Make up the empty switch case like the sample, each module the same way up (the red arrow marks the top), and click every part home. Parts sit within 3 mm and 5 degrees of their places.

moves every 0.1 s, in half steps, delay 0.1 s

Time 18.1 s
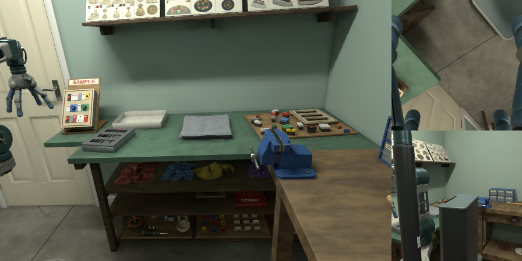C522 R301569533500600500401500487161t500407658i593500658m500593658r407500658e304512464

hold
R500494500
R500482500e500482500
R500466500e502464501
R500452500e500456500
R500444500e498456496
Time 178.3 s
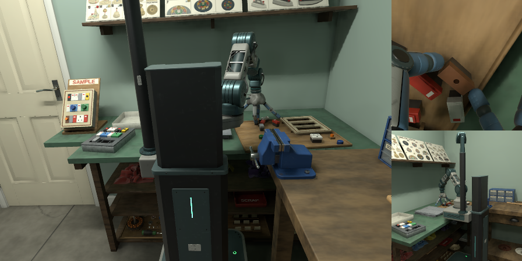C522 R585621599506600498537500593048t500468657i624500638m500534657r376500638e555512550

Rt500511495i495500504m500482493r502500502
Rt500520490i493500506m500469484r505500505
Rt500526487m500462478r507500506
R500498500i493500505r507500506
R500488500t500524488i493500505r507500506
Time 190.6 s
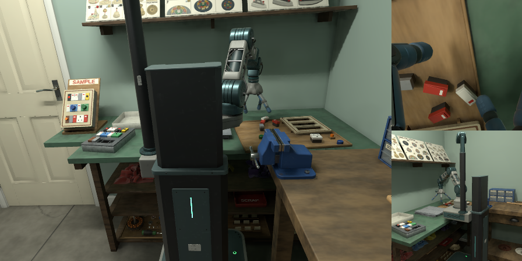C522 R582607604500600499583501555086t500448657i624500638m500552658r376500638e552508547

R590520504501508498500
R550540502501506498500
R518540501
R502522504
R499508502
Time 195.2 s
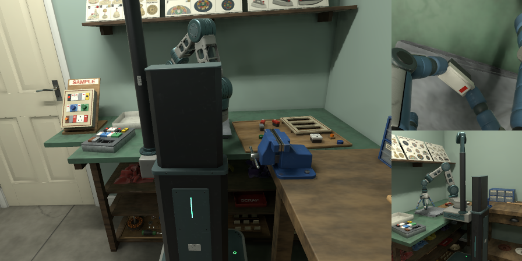C522 R467603586501600500552499586038t500472656i597500656m500529657r402500656e506496542

R380500483501486503500
R377500484502486501500
R377500484500486500500
R380500483499486502500
R380500483501486503500
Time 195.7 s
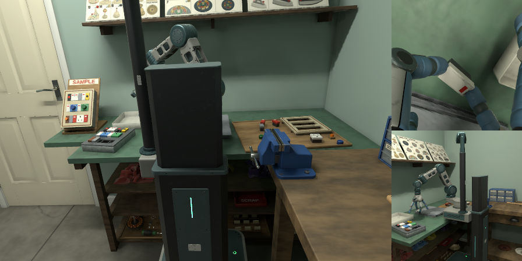C522 R431603581501600500539500592038t500472656i597500656m500529657r402500656e481502549

R379500485502486501500
R379500485502488501500
R382500484499488502500
R393504484499488502500
R423518490502490501500
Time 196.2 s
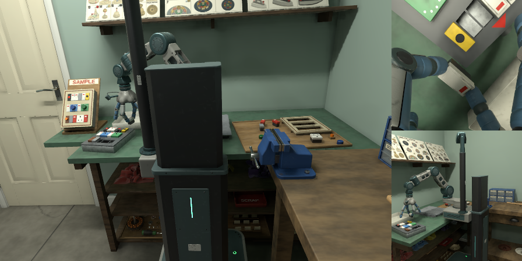C522 R401603577501600500529500596038t500472656i597500656m500529657r402500656e461508551

R455530494502494501500
R482524499501496503500
R496512500
hold
hold
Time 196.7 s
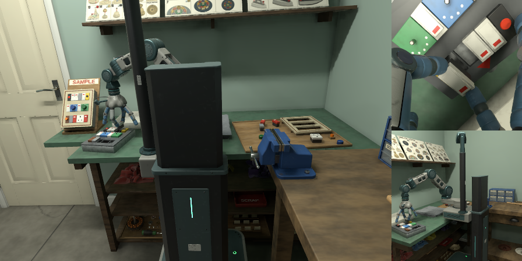C522 R389608575500600500523500597038t500472656i597500656m500529657r402500656e450513552

R502500501
hold
hold
hold
Rt500523490i513500493r489500493
Ri516500491r485500491
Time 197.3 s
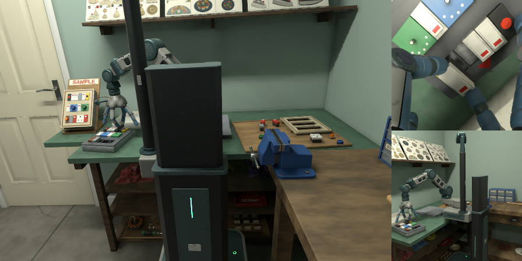C522 R389608575500600500523500597038t500472656i597500656m500529657r402500656e451513552

Ri515500491r485500491
Ri512500491r485500490
Rt500524489i510500492r488500490
Ri510500492
Ri509500492r495500495
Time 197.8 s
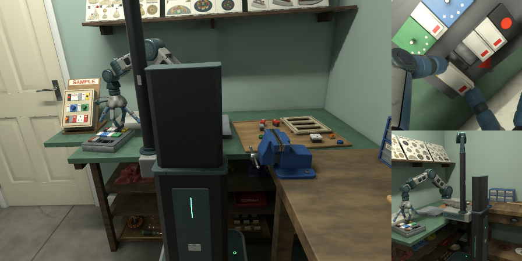C522 R389608575500600500523500597038t500471657i618500643m500529656r380500641e451513552

Rr495500495
hold
hold
R500508500498500499500
R498516499498500496500
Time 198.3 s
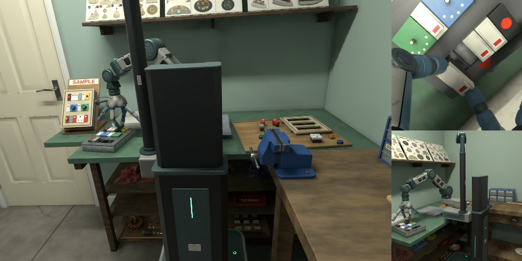C522 R389609575500600500523500597038t500471657i626500636m500529656r374500636e450513552

R498518499
R500516500498500499500
R502516501
R500516500
R500520500
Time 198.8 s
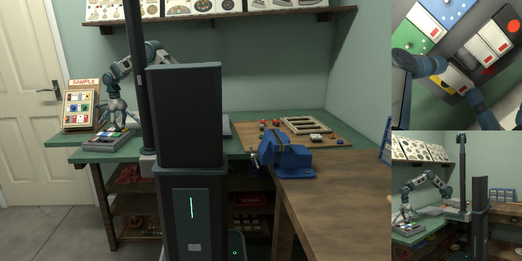C522 R389613575502600498523501597038t500471657i626500636m500529656r374500636e448516553

R501524498
R502516501
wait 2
R500502500t500513495m500479490
Rt500501500m500501500
Rt500498500m500502500
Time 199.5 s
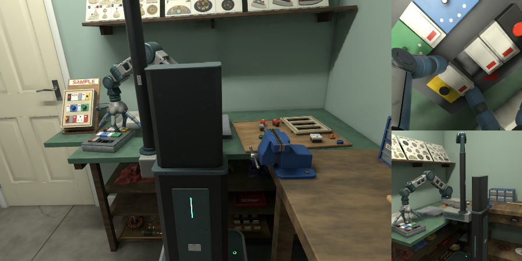C522 R389616575502600499523501597040t500471657i626500636m500529656r374500636e447517553

Rt500496500m500504500
Rt500496500m500503500
Rm500503500
Rt500497500m500503500
hold
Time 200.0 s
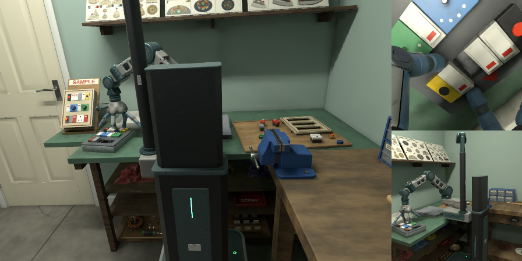C522 R389617575502600498523501597047t500467657i626500636m500532656r374500636e447517553

R502490501t500497500m500503501
R502472504
R505468519i499500501r501500501
R511484541e513508517
R511500544t500500501i499500502r502500502
R507512523m500501501
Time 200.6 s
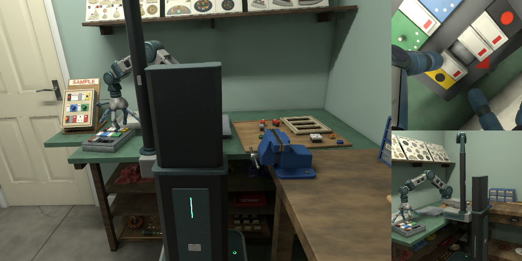C522 R391612581502600498523501597052t500464657i625500637m500535657r374500636e450517556

R501516503
R499520497
R500520500t500498500
R501518503t500497501
Rt500496502
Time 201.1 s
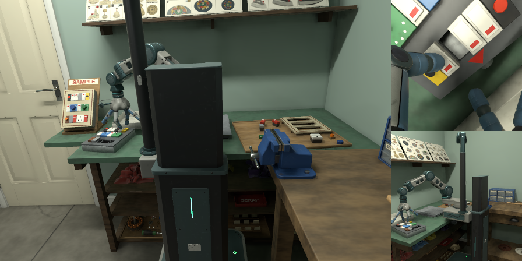C522 R391614582501600497523502597051t500466656i625500638m500536658r376500638e449518557

hold
Rt500496502
R500508500t500499501m500496499r501500501
R500490500t500505499i497500502m500488496r504500504
R515470502t500511496i494500505m500479492r507500506
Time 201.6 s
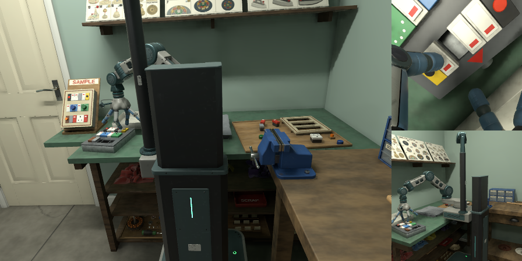C522 R391614583501600497523503597051t500465657i624500638m500534657r376500638e450517557

R545454506t500514495i493500506m500479491
R581460512502500501500t500495502i502500498m500509503r497500497
R605482518502498501500
R619496519502498501500t500491504i505500496
R623500516500498500500
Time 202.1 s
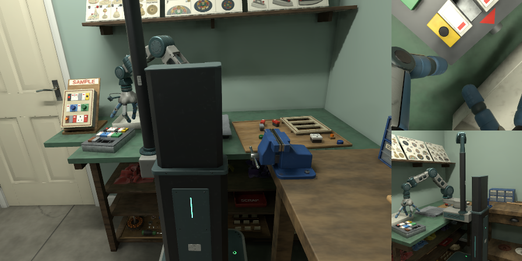C522 R407606585501600499522501598040t500469656i622500640m500527655r378500640e464509555

R624498514500498500500
R622500513499498502500
R622500509499498502500
R624500506500498500500
R624500503500498500500
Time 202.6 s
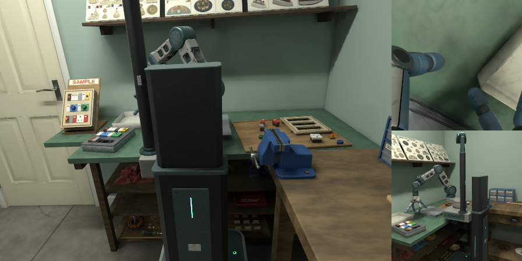C522 R440606589499600500520501598049t500466658i624500638m500534657r376500638e488501551

R623500500500498500500
R623500496500498500500
R622498493500498500500
R623500491
R623500491500498500500
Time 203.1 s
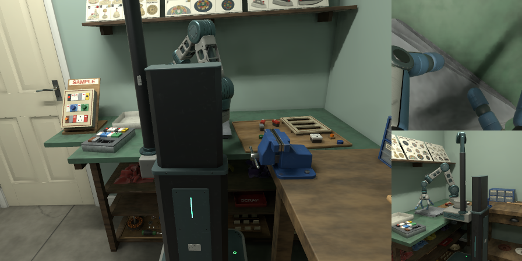C522 R477606589497600500517500598049t500466658i624500638m500534657r376500638e513496541

R622500490
R623500488498498499500
R622500490500498500500e555502465
R622500490500498500500
R624500487500498500500
